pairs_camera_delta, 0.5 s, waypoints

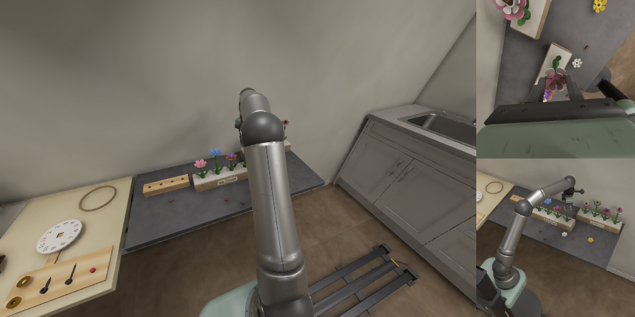R 41 -81 804, -1 77 63, 78 40 -49, 41. Base. Camera 665, 0 -78 -63

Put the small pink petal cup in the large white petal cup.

position x=+0 y=+0 z=+0 rotation rx=-0.2 ry=-0.5 rz=-0.4 grip=+12 | base forward=+0 left=-1 turn_left=+0.0
